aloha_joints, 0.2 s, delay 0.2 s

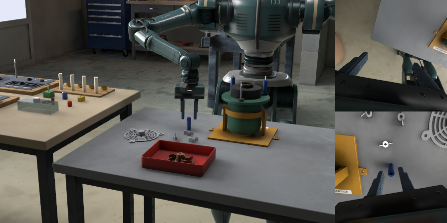R joints 70 53 -96 111 -109 75 50, 393 -224 57, 0 0 -100, 19 -98 0, 36. L joints 18 110 -7 128 112 -87 33, 299 373 310, 0 0 -100, 0 -100 0, 110. Torso joints 425. Base. Camera 2080 114 599, -93 -23 -29, -24 97 0
[0.313, 1.922, -0.128, 2.236, 1.955, -1.518, 0.579, 1.00, 1.228, 0.933, -1.672, 1.946, -1.908, 1.306, 0.880, 0.32, 0.425, 0.000, 0.000, 0.000]

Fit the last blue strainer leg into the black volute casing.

[0.313, 1.922, -0.129, 2.236, 1.955, -1.518, 0.579, 1.00, 1.204, 0.923, -1.682, 1.927, -1.932, 1.282, 0.882, 0.32, 0.425, 0.000, 0.000, 0.000]
